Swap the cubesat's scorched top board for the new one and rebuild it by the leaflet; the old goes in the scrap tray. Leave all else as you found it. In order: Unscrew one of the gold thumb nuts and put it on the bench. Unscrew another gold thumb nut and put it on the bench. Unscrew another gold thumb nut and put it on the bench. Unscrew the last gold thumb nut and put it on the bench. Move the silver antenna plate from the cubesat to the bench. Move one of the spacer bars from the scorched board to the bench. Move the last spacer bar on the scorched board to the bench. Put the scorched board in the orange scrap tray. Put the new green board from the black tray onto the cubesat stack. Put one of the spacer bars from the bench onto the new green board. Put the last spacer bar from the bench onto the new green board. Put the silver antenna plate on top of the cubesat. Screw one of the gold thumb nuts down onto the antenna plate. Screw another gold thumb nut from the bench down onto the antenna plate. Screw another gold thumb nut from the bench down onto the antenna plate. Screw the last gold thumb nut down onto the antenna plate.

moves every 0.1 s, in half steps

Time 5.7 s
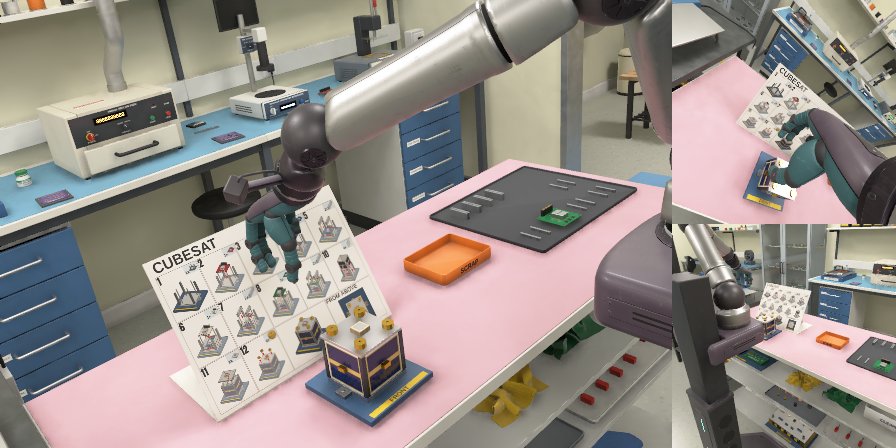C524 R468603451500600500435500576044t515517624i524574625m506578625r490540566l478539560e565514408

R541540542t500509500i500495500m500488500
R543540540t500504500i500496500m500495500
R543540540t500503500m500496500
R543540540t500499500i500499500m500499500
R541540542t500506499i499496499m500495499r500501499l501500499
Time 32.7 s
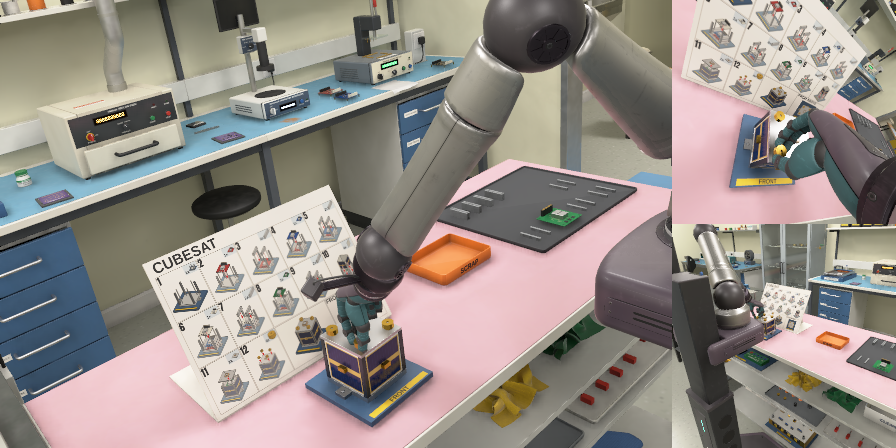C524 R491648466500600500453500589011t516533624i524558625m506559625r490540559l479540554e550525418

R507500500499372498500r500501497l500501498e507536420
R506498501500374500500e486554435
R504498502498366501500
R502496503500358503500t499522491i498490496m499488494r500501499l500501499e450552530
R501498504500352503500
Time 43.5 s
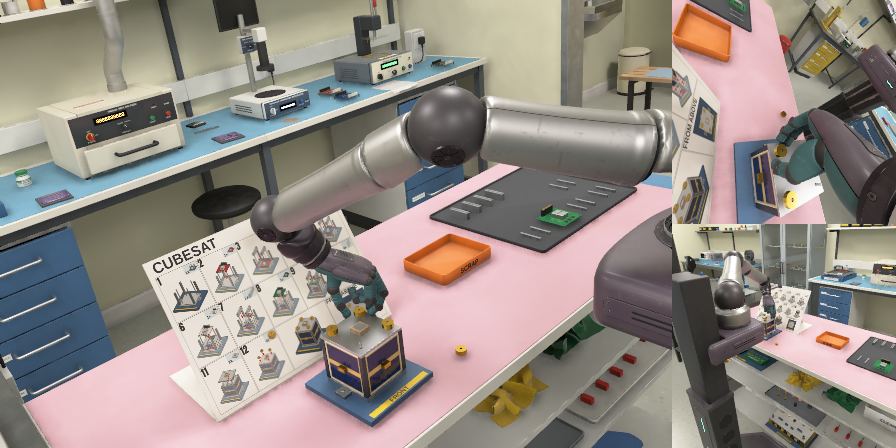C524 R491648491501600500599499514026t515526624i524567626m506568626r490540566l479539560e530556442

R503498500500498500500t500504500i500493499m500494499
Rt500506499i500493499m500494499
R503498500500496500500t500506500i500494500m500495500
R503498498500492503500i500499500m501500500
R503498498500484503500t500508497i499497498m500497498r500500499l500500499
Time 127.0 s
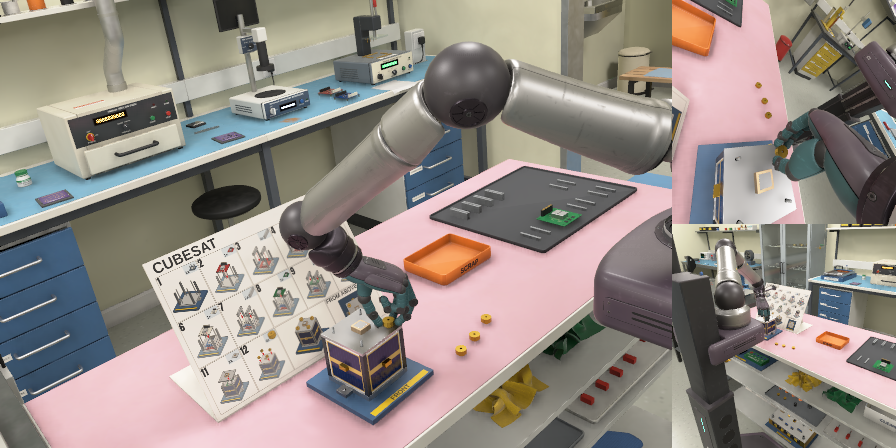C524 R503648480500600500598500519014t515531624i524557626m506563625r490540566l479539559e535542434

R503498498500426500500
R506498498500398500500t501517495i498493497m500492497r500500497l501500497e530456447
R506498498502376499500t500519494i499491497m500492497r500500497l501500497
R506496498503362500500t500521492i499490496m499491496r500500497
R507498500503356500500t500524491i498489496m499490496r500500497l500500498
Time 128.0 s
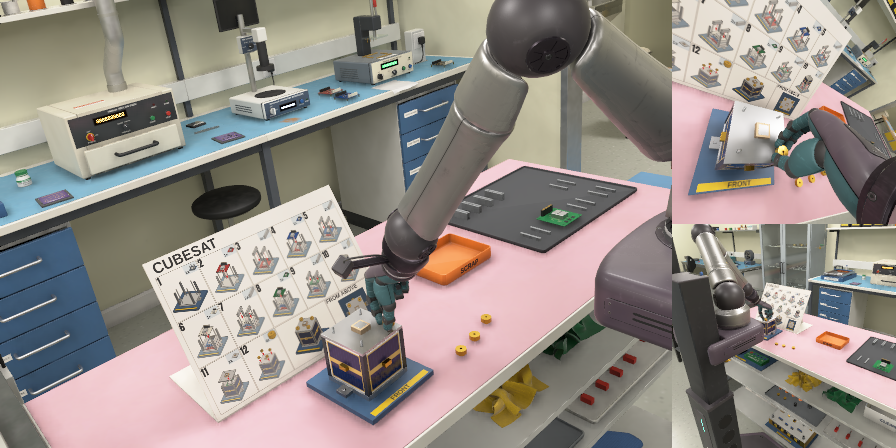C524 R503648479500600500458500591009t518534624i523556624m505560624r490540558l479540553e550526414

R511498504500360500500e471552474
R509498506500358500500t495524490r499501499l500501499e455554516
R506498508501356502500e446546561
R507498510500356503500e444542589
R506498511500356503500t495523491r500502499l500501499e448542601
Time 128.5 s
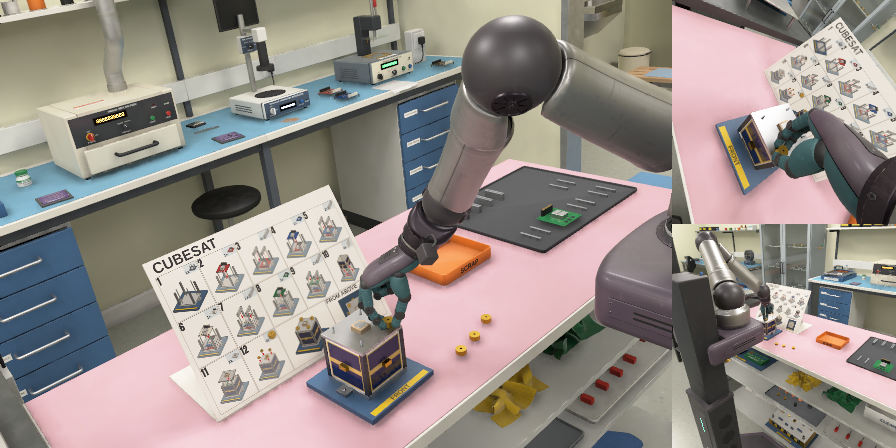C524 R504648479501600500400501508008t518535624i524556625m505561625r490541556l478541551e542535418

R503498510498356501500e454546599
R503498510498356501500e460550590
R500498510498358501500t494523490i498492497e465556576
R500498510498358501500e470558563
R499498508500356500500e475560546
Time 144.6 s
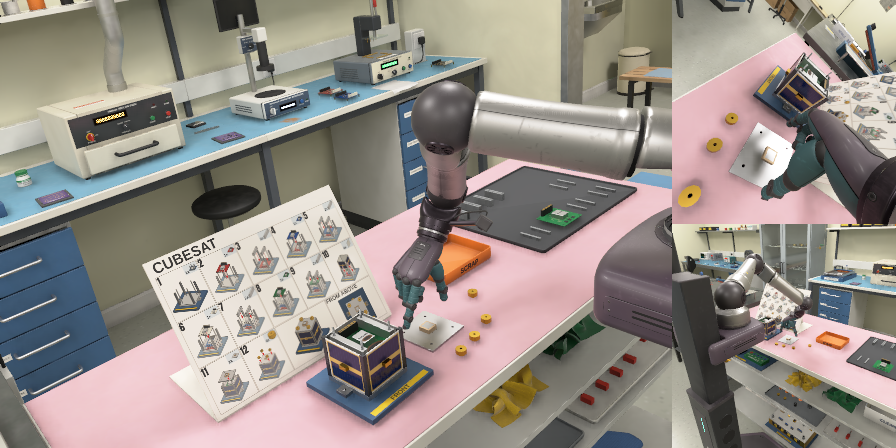C524 R522667512500600500429500430072t515488623i516606624m506544578r490540566l479539560e533560467

Rm500499496
hold
hold
R498484494t500515502i499490502
R494468489502500499500t500517499i499488502
R486444481505500496500t500516497i500486501e498462457
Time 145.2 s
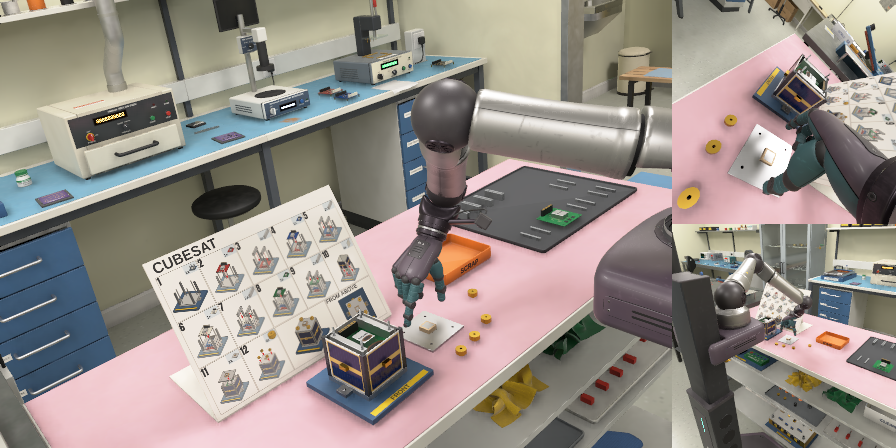C524 R522665512501600500429500430057t515499624i515598625m506543575r490540566l479539560e533559466

R478424474506500495500t500511491i500488494e498452441
R473412470505500494500t501512484i500489489e501444432
R470410467505500494500t501511486i501489483
R466424461507500492500t501511490i501490487
R460442453507500492500t501510497i502490493
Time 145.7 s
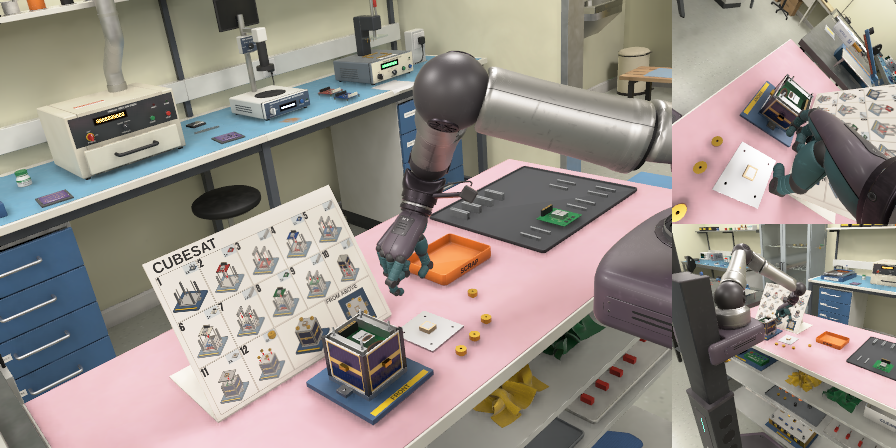C524 R516648506505600505429507430028t516517607i516578609m506543575r490540566l479539560e534547452

R448468441507500492500t501512499i501490498
R440488433505500494500t501509500i502488500
R433504428506500495500i500495500
R434508429506500495500t500503500i500495500e498510431
R447508440506500495500t500501500i500499499
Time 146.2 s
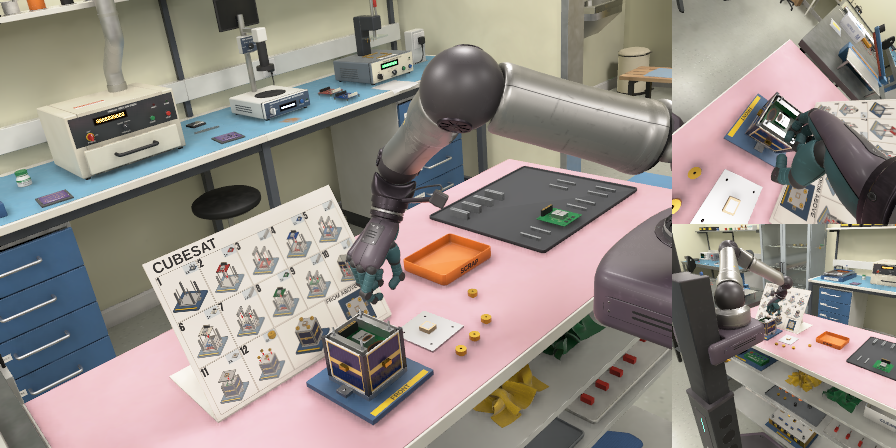C524 R503645492510599509429514431010t518530606i517566608m506543574r490540566l479539560e534544437

R462506456t500496499i501496498m500500499r500500499l500501499
R481502474t500499500i500497500m500501500r499500500
Ri500498500m500501500r500500499
Rt500505499i500497499m500500498r500501498l500500499
Rt500501500i500499500m500500501r501500500l500500501
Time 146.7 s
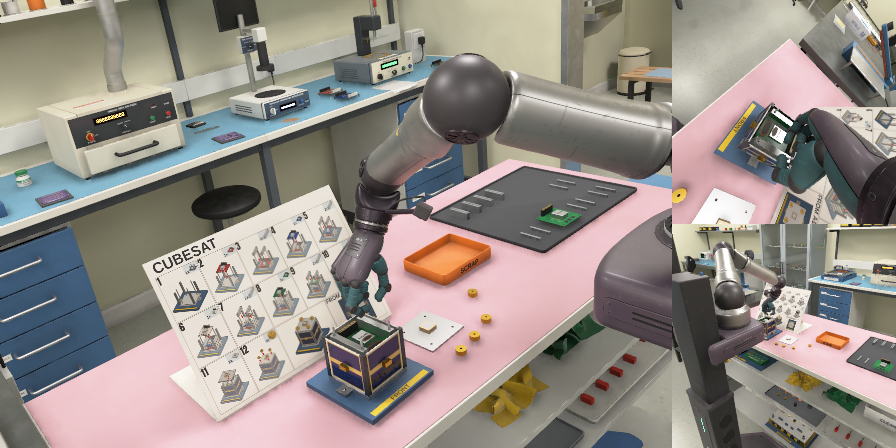C524 R498646486512599511429516431008t517530606i518562607m506544574r490540565l478540559e534546432

Rt501504499i501496499m500500499r500500499l501500500
Rt500501501i500501501m500500502r500500502l501500501
R503504500t500503499i500498499m501500500r499500500
R503514500t499499501i499502501m500500501r500500501
R503526500
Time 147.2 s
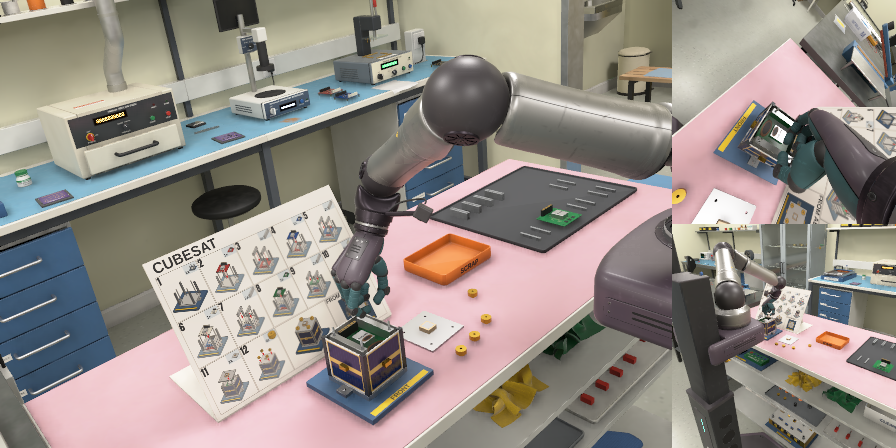C524 R498648486512599511429516431005t517533606i518561607m506543574r490540566l479539560e534546432

R503534500t500499501
R503534500
R503530500
R503526500
R503520500
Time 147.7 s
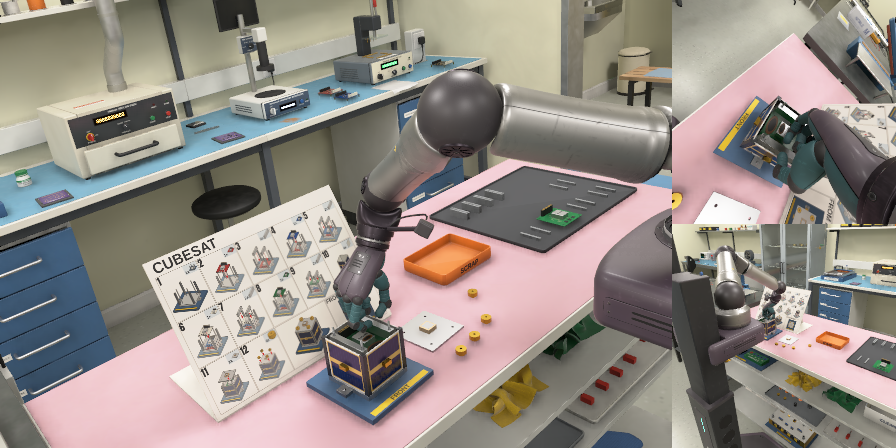C524 R498654486512599511429516431006t518532607i518562608m506544574r490540566l479539560e532550433

R503516500
hold
Rt500499500
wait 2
Rt500504501i501495500
hold
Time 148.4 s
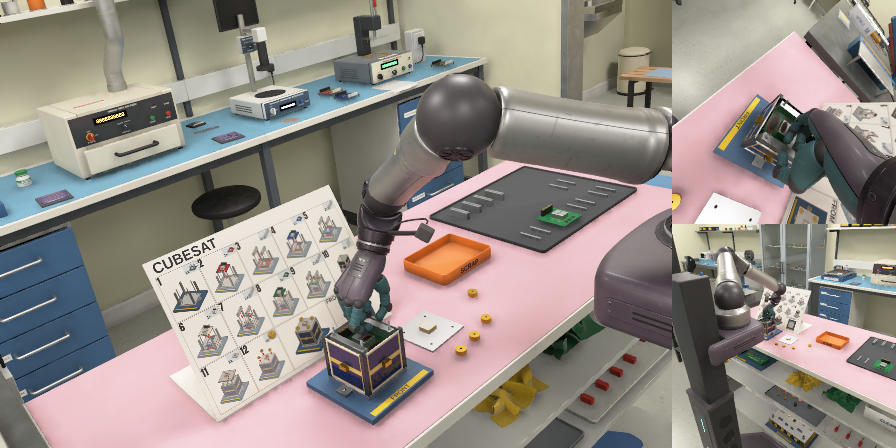C524 R498656486511599511429516431005t518533605i518562608m506544574r490540566l479539560e532551434

Ri501495500
Ri500499500
Rt500498500i500498499
Rt501502499i501494497m500500498r500500498l500500498
Rt501505497i502491495m500500497r500500497
Rt501507497i502491495m500500497l500500497
R504498499t501508497i502490495m500500497r500500497
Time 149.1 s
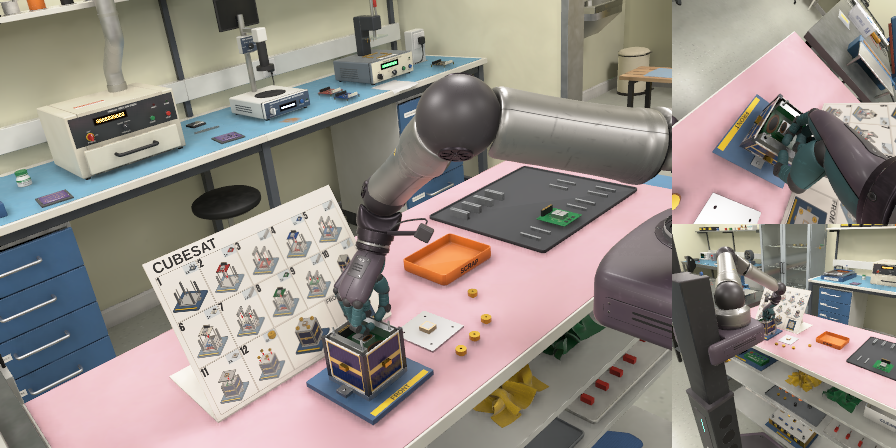C524 R497656486511599511429516431001t518535605i519558608m506544571r490540563l479539558e532551434

R502494496i501490495m500500497r500500497l501500498
R501486494m500500497l501501498
R502476496t500509496m500500497r500500497l501501498
R502464499
R502458499m500500497r500501497l500500498
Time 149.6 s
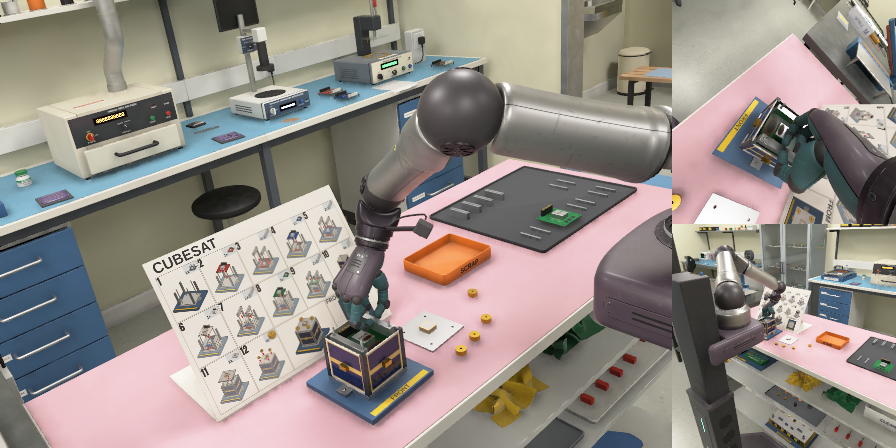C524 R497653486511599511429516431001t518534607i519557608m506544567r491540560l479540554e533549433

R502454499
R502454499t501510495m500500497l500500498e509480488
R503454500m500501498r499501498l500501498
R503454500
R506456501
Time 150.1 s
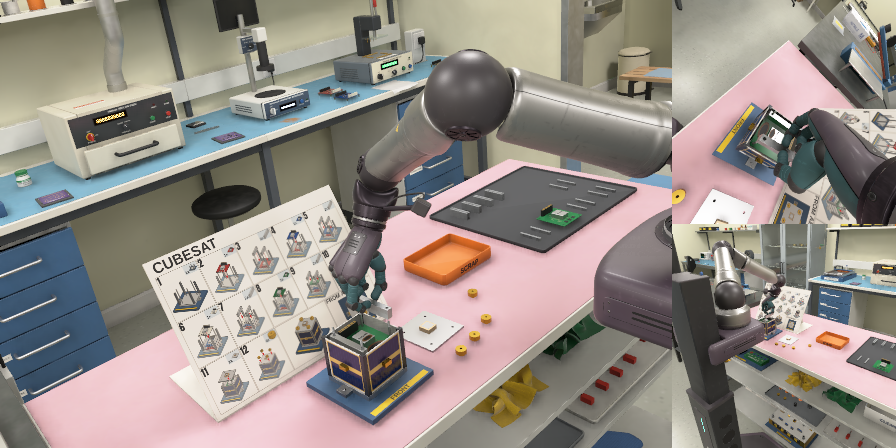C524 R497643486511599511429516431001t518535607i519557608m506545564r490541556l479541552e535544431

R506456505t501510494m500501499r500502499l500501499
R523468520
R545488546
R570510573
R586526591e486522568
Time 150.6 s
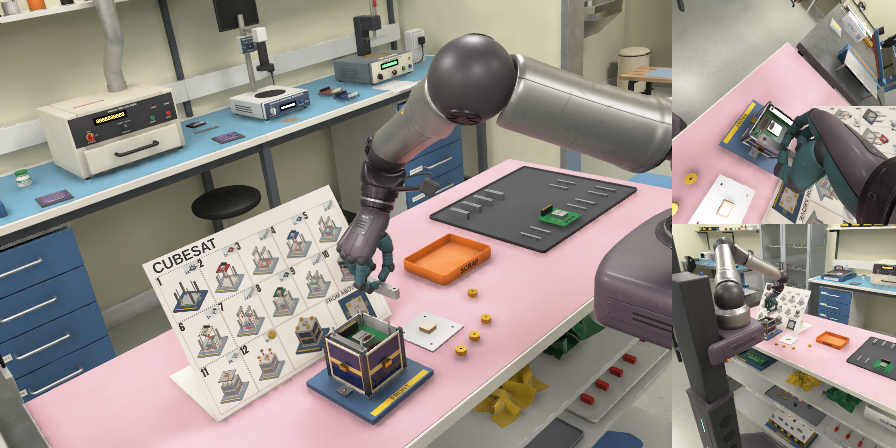C524 R503638492511599511429516431002t518535606i519557608m506545563r490543556l478542551e536541435

R592540596
R590554593502500499500
R586568588
R581580584
R580588583
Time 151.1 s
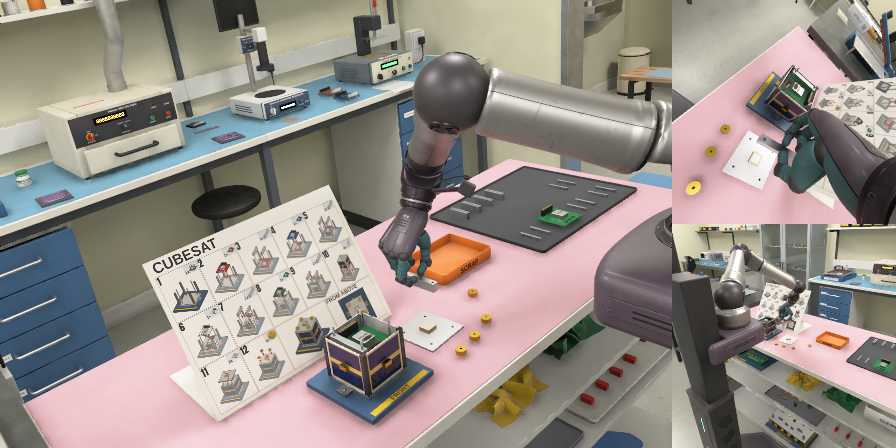C524 R521651512512599511429516431002t517535606i519557608m506545563r490543556l478542551e533550453

R578592581
R576590578e506578595
R571586572
R558576557
R538560537
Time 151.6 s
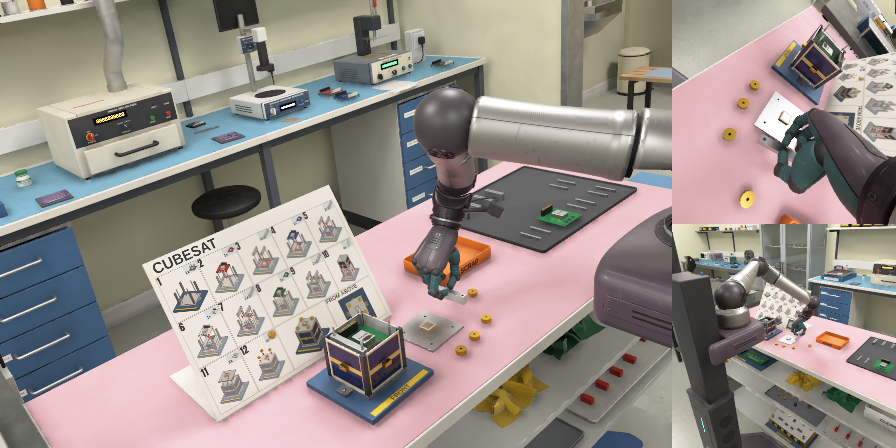C524 R536670528512599511429517431002t517535606i519557608m506545563r490543556l478542551e535565473

R519544518
R509534506
R504524499
hold
hold
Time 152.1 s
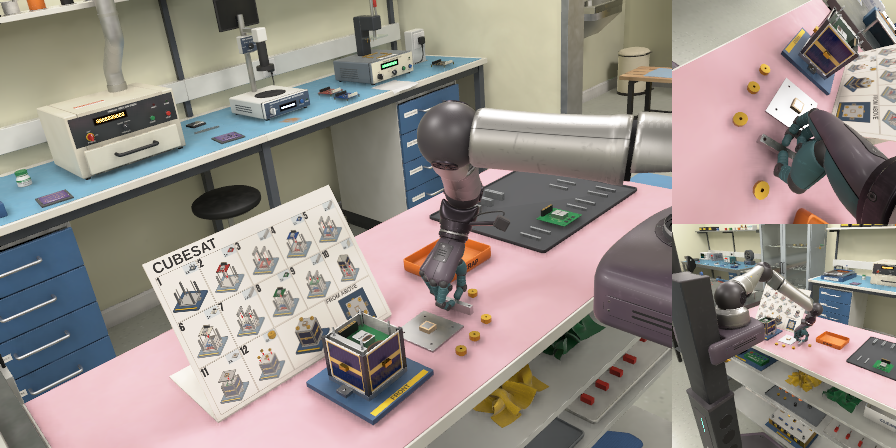C524 R539677531512599511429517431002t517534606i519557608m506545563r490543556l478542551e536570477

Rt502510494i501492496
hold
hold
Re506492511
Re515472524
Re527452540
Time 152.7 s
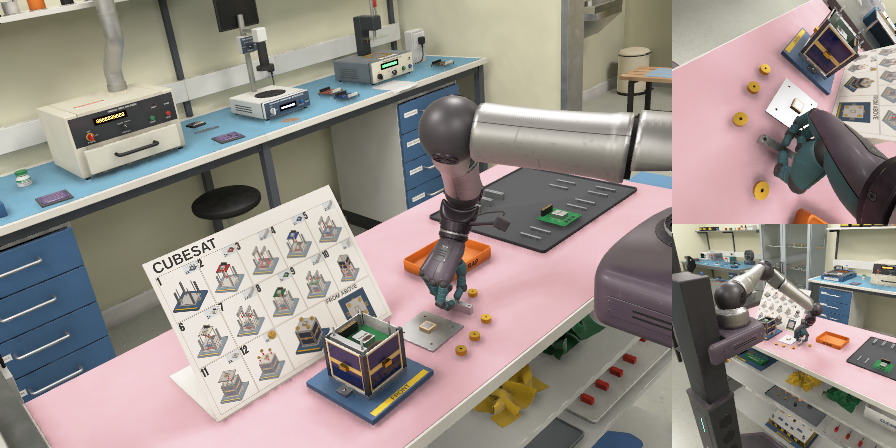C524 R538677530512599512429517431002t517534606i519557608m506545563r490543556l478542551e537569478

Re536444548
Re541444552
Rt502508495i501494497e543450550
Rt500503498i500497499e536464541
Rt500499500i500501500e527476530
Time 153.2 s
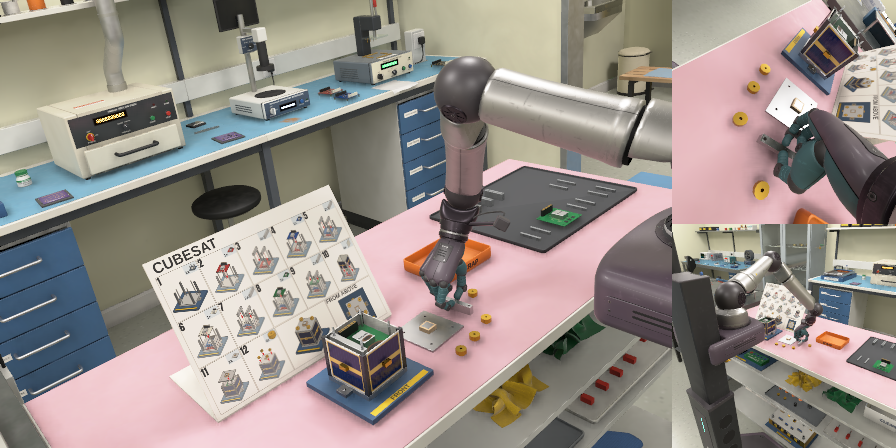C524 R538677531512599512429517431002t518534606i519557608m506545563r490543556l478542551e544557488

Rt500497500i500503500
Rt500496501i500504500
R503490500t500497500
R503480500500502500500t500500501i499503500m500499505r500498504l500498504
R503472500500510500500t500501500m500498507l500499503
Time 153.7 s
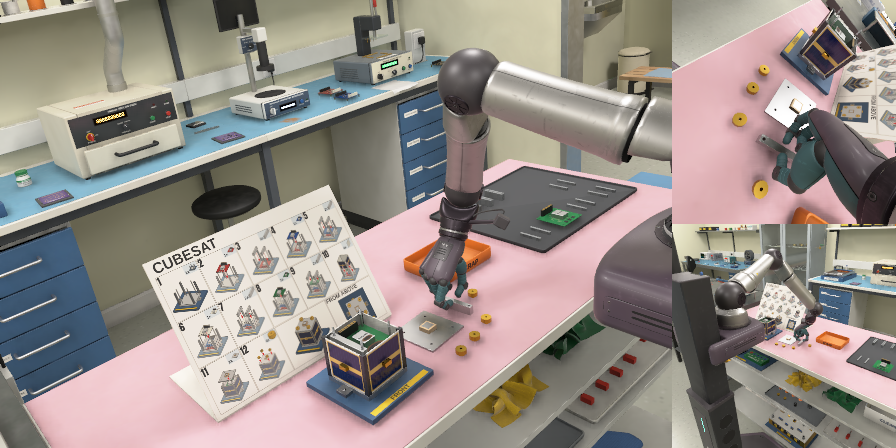C524 R539676531512599511429517432007t517531607i518562608m506545565r490542557l478541553e546554489

R502470499500522500500m500498507r500498507l501498506
R503476500500548500500m500499507r500500504l500500503
R503484500500576500500r500500503l500500503
R504492502500600500500m500500502r500500502l500500502
R504496502501614502500m500501502r500500502
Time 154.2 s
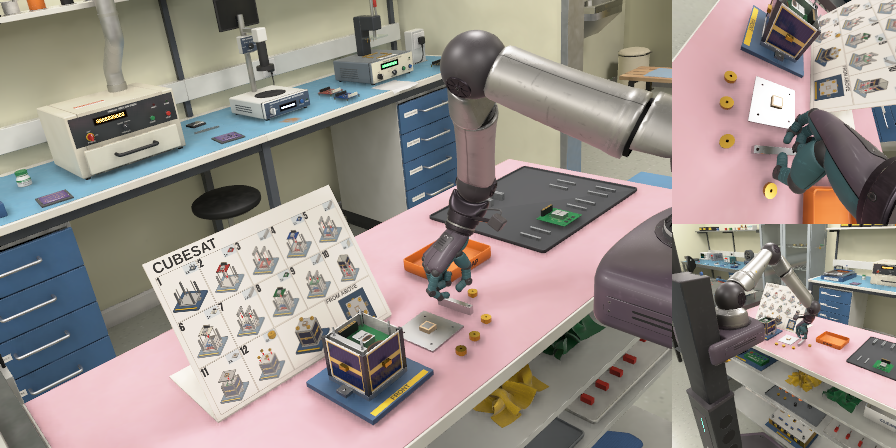C524 R539672531516599504405517472006t517532606i518563608m506543573r490541563l478540558e548548487

R506498501501620502500r500500502
R506498501501622502500r500500502l500500501
R506496498500622500500
R500492493500620500500r500499501e486470451
R485474476500610500500l501499501e484458429
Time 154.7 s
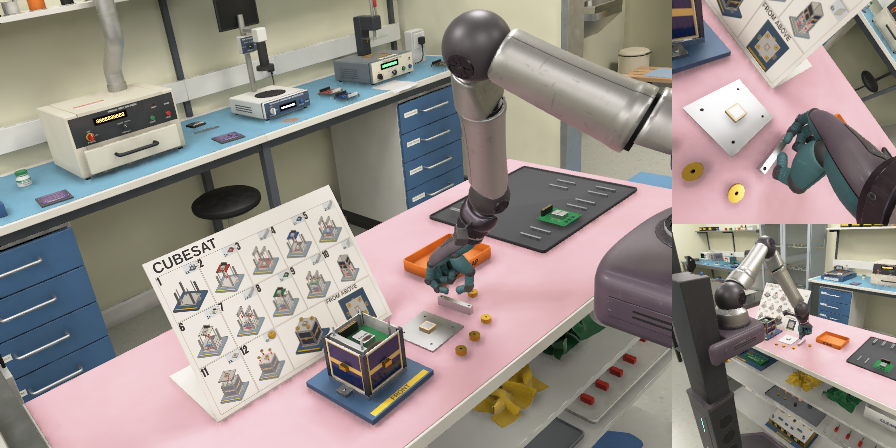C524 R539671530513599490420516557007t517532606i518563608m506544574r490541566l478540559e548540481

R466452455500598500500
R446430435502586499500
R435416424502578499500
R428408417502574499500
R426406415500574500500
